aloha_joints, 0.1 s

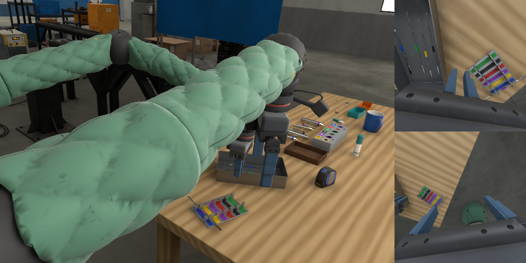R joints 105 12 -90 73 102 -97 61, 874 101 295, 0 0 -100, 0 -100 0, 110. L joints 110 50 -121 86 103 -75 11, 875 428 80, 0 1 -100, -34 -94 -1, 16. Torso joints 610. Camera 754 -448 601, -2 91 -41, 100 5 6
[1.917, 0.877, -2.119, 1.503, 1.798, -1.309, 0.194, 0.14, 1.827, 0.211, -1.575, 1.267, 1.787, -1.686, 1.068, 1.00, 0.610]

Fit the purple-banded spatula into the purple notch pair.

[1.926, 0.889, -2.105, 1.627, 1.772, -1.303, 0.070, 0.14, 1.826, 0.210, -1.575, 1.266, 1.786, -1.685, 1.068, 1.00, 0.611]
